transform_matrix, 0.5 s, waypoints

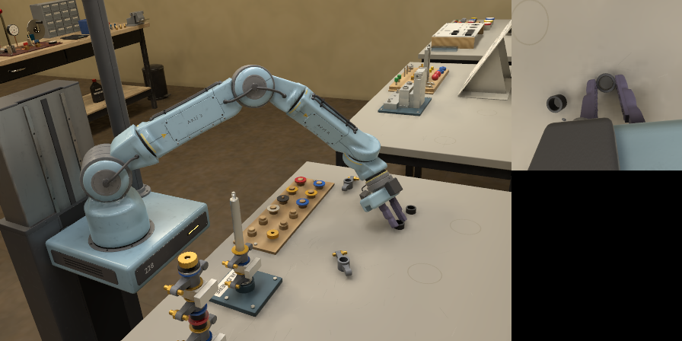R 683 338 19, 60 -22 -77, -35 -94 0, 25. Base. Camera 911 -698 666, -47 77 -43, 87 49 -9
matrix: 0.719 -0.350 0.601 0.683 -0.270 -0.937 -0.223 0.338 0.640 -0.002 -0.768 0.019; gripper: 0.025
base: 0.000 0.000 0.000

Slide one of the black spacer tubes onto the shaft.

matrix: 0.695 -0.423 0.581 0.669 -0.327 -0.906 -0.269 0.314 0.640 -0.003 -0.768 0.071; gripper: 0.016
